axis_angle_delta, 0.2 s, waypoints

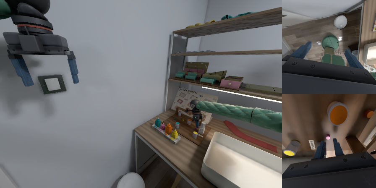R 691 -727 47, -20 -16 -97, 63 -78 0, 28. L 498 152 563, 0 0 -100, 0 -100 0, 110. Base. Camera 150 -29 626, 90 -26 -35, -27 -96 0

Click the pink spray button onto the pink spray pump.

right position: 0.0 0.0 -0.6
left position: 0.0 0.0 0.0; rotation: -0.73 -0.69 0.02 0.1
base: 0.0 0.0 0.0
